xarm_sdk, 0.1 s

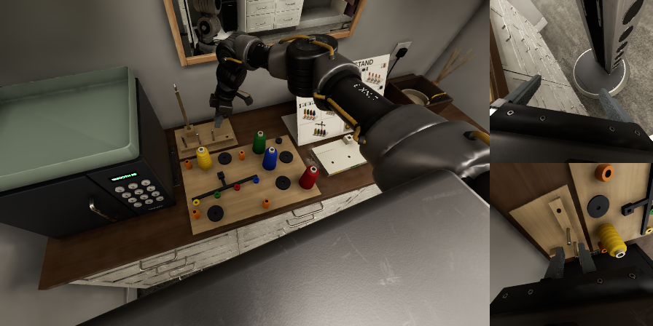R 679 -138 1046, 6 32 -95, -98 21 1, 27. L 123 202 910, -9 -66 -75, -57 65 -51, 110. Base. Head -22 57. Camera 115 -26 1624, 50 -20 -84, -37 -93 0
right.set_servo_cartesian([679.4, -138.1, 1045.5, 179.7, 18.8, -102.5])
right.set_gripper_position(209)
left.set_servo_cartesian([122.6, 201.8, 910.1, -145.8, -25.7, -155.0])
left.set_gripper_position(850)
base.move(0.0, 0.0, 0.0)
head.move(-22.0, 57.1)

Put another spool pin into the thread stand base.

right.set_servo_cartesian([686.2, -125.3, 1035.9, 179.8, 19.3, -103.9])
left.set_servo_cartesian([122.5, 201.5, 910.2, -145.8, -25.7, -155.0])
base.move(0.2, 0.0, 0.0)
head.move(-21.8, 57.1)
